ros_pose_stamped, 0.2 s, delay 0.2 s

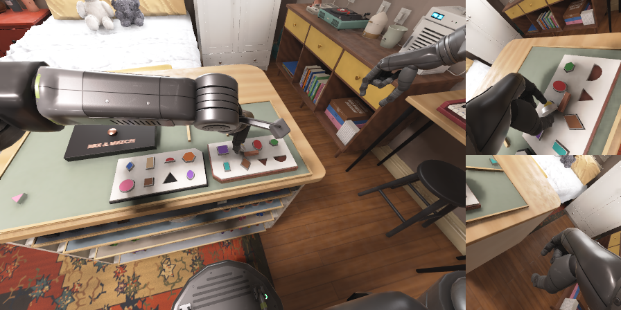R 475 -497 145, -1 0 -100, 90 43 -1, 24, tips 15 20 124, 15 74 126, 6 43 74, -10 40 66, -22 39 60. L 448 -119 56, 0 1 -100, -83 56 1, 12, tips 15 -27 124, 15 -66 125, 6 -43 75, -10 -40 66, -21 -39 60. Base. Camera 152 -21 418, 58 -16 -80, -22 -98 3
right_pose: {position: {x: 0.4746, y: -0.4975, z: 0.1450}, orientation: {x: -0.535, y: -0.845, z: 0.002, w: 0.003}}
right_gripper: {position: 0.0238}
right_thumb: {thumb_x: 0.0153, thumb_y: 0.0197, thumb_z: 0.1243}
right_index: {index_x: 0.0154, index_y: 0.0741, index_z: 0.1257}
right_middle: {middle_x: 0.0065, middle_y: 0.0430, middle_z: 0.0737}
right_ring: {ring_x: -0.0100, ring_y: 0.0398, ring_z: 0.0656}
right_little: {little_x: -0.0216, little_y: 0.0393, little_z: 0.0596}
left_pose: {position: {x: 0.4484, y: -0.1189, z: 0.0559}, orientation: {x: -0.467, y: 0.884, z: 0.004, w: 0.001}}
left_gripper: {position: 0.0123}
left_thumb: {thumb_x: 0.0154, thumb_y: -0.0274, thumb_z: 0.1243}
left_index: {index_x: 0.0149, index_y: -0.0660, index_z: 0.1254}
left_middle: {middle_x: 0.0064, middle_y: -0.0432, middle_z: 0.0747}
left_ring: {ring_x: -0.0098, ring_y: -0.0402, ring_z: 0.0661}
left_little: {little_x: -0.0213, little_y: -0.0390, little_z: 0.0600}
base: {forward: 0.0000, left: 0.0000, turn_left: 0.000}

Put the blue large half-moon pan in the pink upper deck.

right_pose: {position: {x: 0.4744, y: -0.4973, z: 0.1449}, orientation: {x: -0.535, y: -0.845, z: 0.002, w: 0.003}}
right_gripper: {position: 0.0243}
right_thumb: {thumb_x: 0.0154, thumb_y: 0.0203, thumb_z: 0.1243}
right_index: {index_x: 0.0154, index_y: 0.0738, index_z: 0.1257}
right_middle: {middle_x: 0.0065, middle_y: 0.0432, middle_z: 0.0735}
right_ring: {ring_x: -0.0099, ring_y: 0.0396, ring_z: 0.0654}
right_little: {little_x: -0.0213, little_y: 0.0387, little_z: 0.0588}
left_pose: {position: {x: 0.4477, y: -0.1184, z: 0.0517}, orientation: {x: -0.467, y: 0.884, z: 0.004, w: 0.001}}
left_gripper: {position: 0.0092}
left_thumb: {thumb_x: 0.0144, thumb_y: -0.0304, thumb_z: 0.1243}
left_index: {index_x: 0.0149, index_y: -0.0630, index_z: 0.1254}
left_middle: {middle_x: 0.0063, middle_y: -0.0431, middle_z: 0.0747}
left_ring: {ring_x: -0.0099, ring_y: -0.0402, ring_z: 0.0662}
left_little: {little_x: -0.0211, little_y: -0.0391, little_z: 0.0601}
base: {forward: 0.0000, left: 0.0001, turn_left: 0.000}
